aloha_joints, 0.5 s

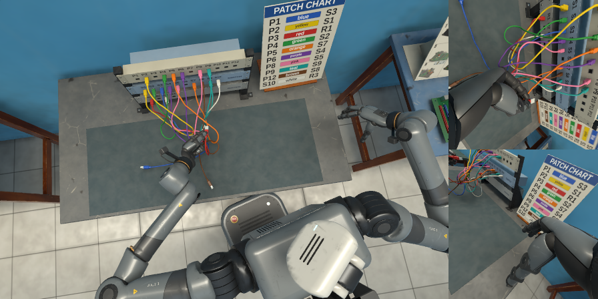R joints -52 50 53 138 97 -70 -4, 309 -419 223, -7 29 -95, 98 18 -2, 96, tips 17 -13 122, 29 106 123, 6 107 125, -18 107 121. L joints 16 84 -38 141 50 -30 171, 505 110 246, 39 -92 -9, -36 -24 90, 2, tips 18 -37 124, 24 -54 124, 6 -58 125, -14 -43 56. Torso joints 677. Base. Camera 231 142 1196, 20 -8 -98, -40 -92 0
[0.272, 1.463, -0.657, 2.456, 0.871, -0.524, 2.987, 0.02, 0.018, -0.037, 0.124, 0.024, -0.054, 0.124, 0.006, -0.058, 0.125, -0.014, -0.043, 0.056, -0.912, 0.874, 0.922, 2.412, 1.691, -1.222, -0.062, 1.00, 0.017, -0.013, 0.122, 0.029, 0.106, 0.123, 0.006, 0.107, 0.125, -0.018, 0.107, 0.121, 0.677, 0.000, 0.000, 0.000]

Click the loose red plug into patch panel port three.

[0.287, 1.418, -0.384, 2.246, 1.380, -0.640, 2.645, 0.00, 0.017, -0.047, 0.121, 0.024, -0.052, 0.123, 0.006, -0.047, 0.119, -0.014, -0.043, 0.056, -0.912, 0.874, 0.925, 2.413, 1.692, -1.224, -0.060, 1.00, 0.017, -0.013, 0.122, 0.029, 0.106, 0.124, 0.006, 0.107, 0.125, -0.018, 0.107, 0.121, 0.676, 0.000, 0.000, 0.000]
